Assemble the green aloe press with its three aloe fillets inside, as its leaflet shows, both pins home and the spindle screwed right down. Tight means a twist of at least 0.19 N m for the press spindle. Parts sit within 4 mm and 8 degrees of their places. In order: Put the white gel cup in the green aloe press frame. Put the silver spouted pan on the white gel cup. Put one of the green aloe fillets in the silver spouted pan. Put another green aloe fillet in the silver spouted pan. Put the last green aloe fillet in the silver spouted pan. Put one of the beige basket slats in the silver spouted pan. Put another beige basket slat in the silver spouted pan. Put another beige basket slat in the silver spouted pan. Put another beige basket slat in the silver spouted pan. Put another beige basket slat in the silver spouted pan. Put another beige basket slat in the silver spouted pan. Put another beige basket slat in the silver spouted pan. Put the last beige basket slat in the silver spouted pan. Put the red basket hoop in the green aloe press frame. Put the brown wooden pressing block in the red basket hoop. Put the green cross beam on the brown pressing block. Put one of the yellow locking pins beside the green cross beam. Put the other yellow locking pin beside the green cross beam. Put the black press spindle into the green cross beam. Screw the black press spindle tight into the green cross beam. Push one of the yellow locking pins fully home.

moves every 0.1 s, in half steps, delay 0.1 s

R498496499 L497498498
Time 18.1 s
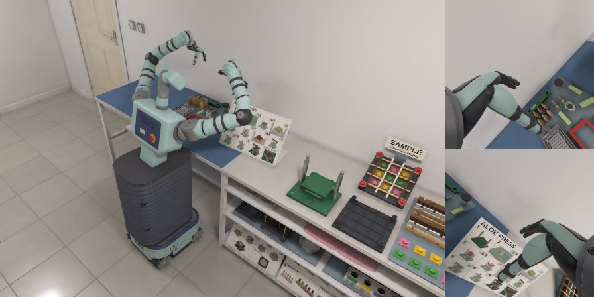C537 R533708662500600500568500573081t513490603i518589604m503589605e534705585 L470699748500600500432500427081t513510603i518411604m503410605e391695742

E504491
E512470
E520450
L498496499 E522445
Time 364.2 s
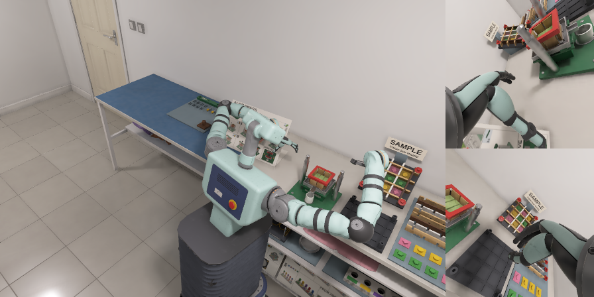C537 R671730499500600500569500572018t513524605i520554605m505554605e628717421 L599768595501600505400501495081t513526594i518396595m504395595e512719632

B503495496
B506489493
B506489493
hold
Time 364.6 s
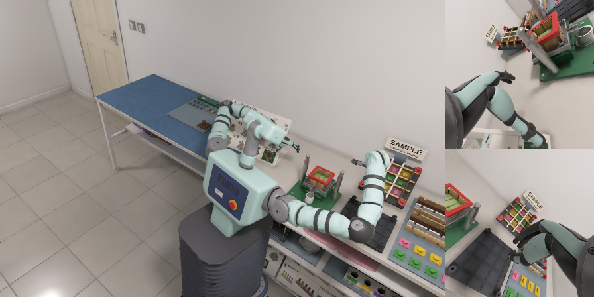C537 R672729497500600499570500571018t513524605i520554605m505554605e630717419 L602768593501600505400501496081t513526594i518396595m504395595e517719631

hold
hold
hold
hold
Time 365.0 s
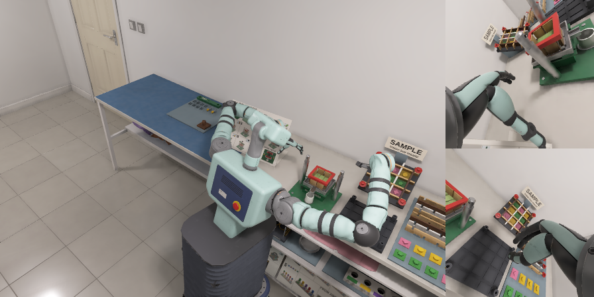C537 R675730495500600500571500571018t513524605i520554605m505554605e631717417 L604768592501600505400501497081t513526594i518396595m504395595e519719630

hold
hold
hold
hold
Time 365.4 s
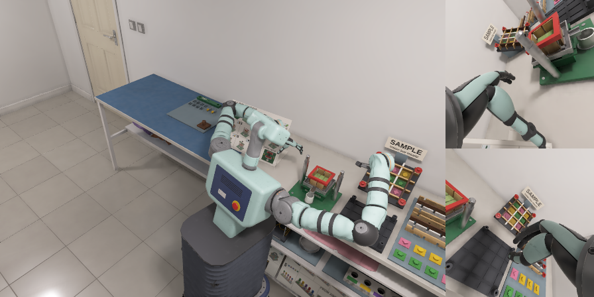C537 R675730495500600500571501571018t513524605i520554605m505554605e631717418 L605768591500600505400501497081t513526594i518396595m504395595e519719630

hold
L481500512500492500500t500497502i500504503m500504503
L462504526500484500500t500492505i500510507m500509507
L436506545500476500500t500489507i500512508m500512508
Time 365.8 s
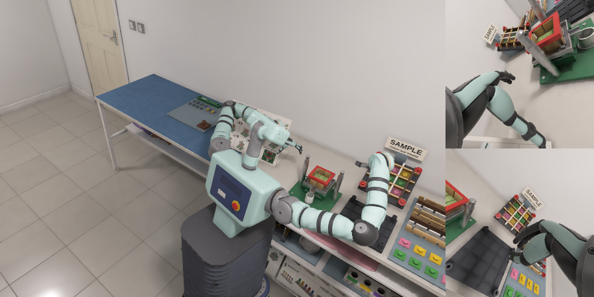C537 R675730495500600500571500571018t513524605i520554605m505554605e631717417 L603768593500600505400501495081t513525595i518396595m504396596e517719630

L418508559498468499500i500513507m500512507
L409508566498464499500t500494503i500515505m500513504
L407510565500462500500t500496502i500513503m500512502
L409510566500462500500t500492503m500511500
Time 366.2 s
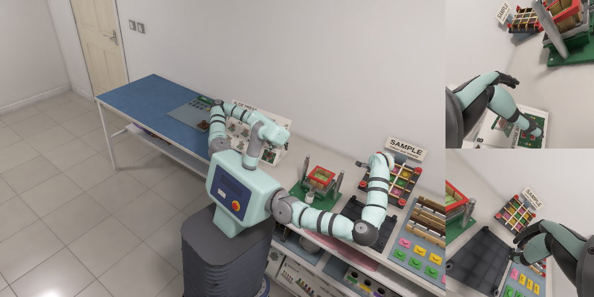C537 R675730495500600500571500571018t513524605i520554605m505554605e631717417 L588770605500600505404502473081t513515601i518412604m504410605e499719631

L411510567499462502500t500488503i500509500m500512500
L409510566499462502500t500489502i500511500m500512500
L409510566500462500500t500492501m500505501
L409510566500462500500t500491500m500505500
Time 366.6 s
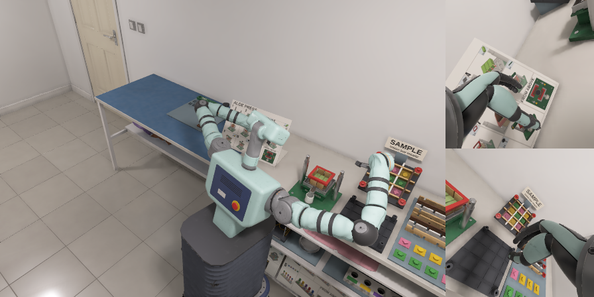C537 R675730495500600500571500571018t513524605i520554605m505554605e631717418 L568773620500600504416502446066t513503605i518425605m504425605e477717626

L409510566500462500500t500492500i500499500m500501500
L410510564500462500500t500493500i500505499m500504499
L410510564499462502500t500501500i500501500m500502500
L409510566499464502500t500497500
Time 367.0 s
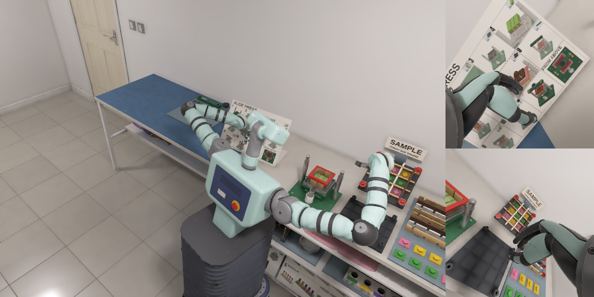C537 R675730495500600500571500571018t513524605i520554605m505554605e631717418 L549776634500600503434502425052t513494605i518430605m504429605e461715616

L412510565500464500500t500491500i500505500m500503500e464496463
L412510565500462500500t501478497i500514498m500507499e470502469
L410510564502462501500t500499500i500498500m500499500
L410510564502462501500t500505500
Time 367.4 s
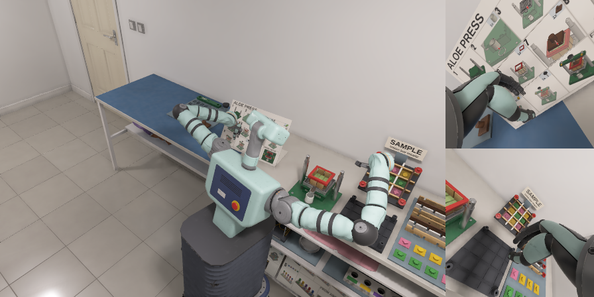C537 R675730495500600500571500571018t513524605i520554605m505554605e631716418 L530778650499600502458501409038t513486605i518437605m504433605e451714607

L412508565500462500500i500491501
L413508563500464500500
L414508562500464500500
L418510559500464500500
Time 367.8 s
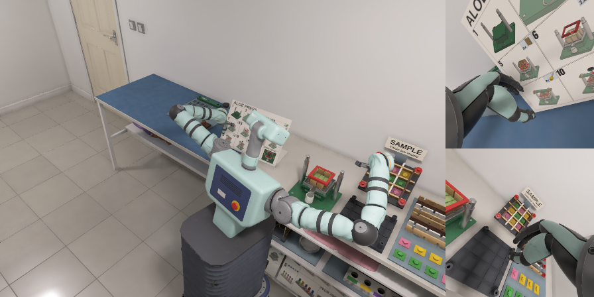C537 R675730495500600500571500571018t513524605i520554605m505554605e631717418 L511781664499600501485501401047t513490605i518431605m504430605e448712602

L424510556500462500500e506508513
L440506550502462501500
L452504546502462501500
L455506549500464500500
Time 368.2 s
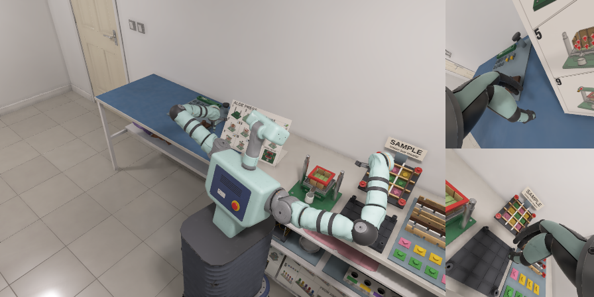C537 R675730495500600500571500571018t513524605i520554605m505554605e631716418 L495783677499600500513500401047t513490605i518431606m504430605e449713604

L454506558500468500500
L453508574502472501500
L452510588502474501500
L460510598503474499500
